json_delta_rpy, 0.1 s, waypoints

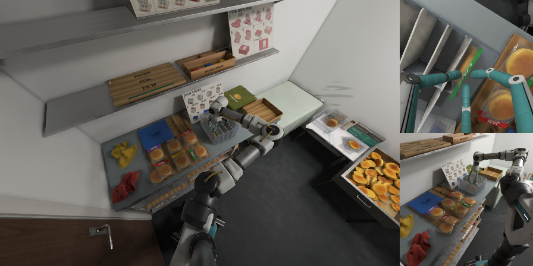R 145 -706 143, 6 6 -100, 66 74 9, 20, tips 0 -16 200, 14 8 200, -14 8 200. Base. Head -68 56. Camera 13 -79 1054, 21 -51 -84, -93 -37 0

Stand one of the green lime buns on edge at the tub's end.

{"arm": {"position": {"x": -1.8, "y": -0.6, "z": 19.9}, "thumb": {"thumb_x": 0.0, "thumb_y": -0.1, "thumb_z": 0.0}, "index": {"index_x": 0.2, "index_y": 0.3, "index_z": -0.1}, "middle": {"middle_x": 0.5, "middle_y": 0.3, "middle_z": 0.1}}, "base": {"forward": 0.1, "left": 0.1, "turn_left": 0.0}, "head": {"pan": 0.1, "tilt": 0.0}}
